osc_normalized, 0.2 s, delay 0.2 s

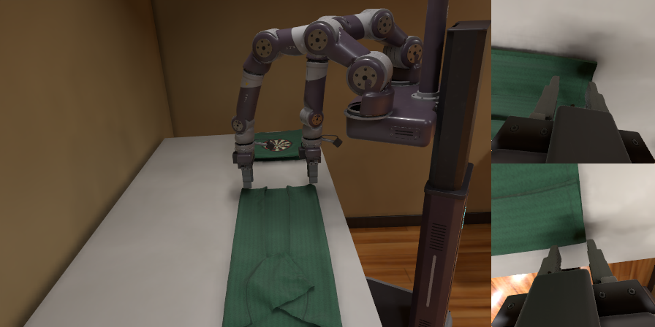R 274 98 60, 0 0 -100, 53 -85 0, 43. L 465 225 59, -1 0 -100, 44 -90 -1, 43. Base. Camera -235 1206 657, 53 -74 -40, -83 -55 -8

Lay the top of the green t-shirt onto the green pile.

[0.000, 0.004, -0.001, 0.000, 0.000, 0.000, 0.08, 0.005, -0.001, 0.000, 0.002, -0.003, 0.005, 0.09, 0.000, 0.000, 0.000]
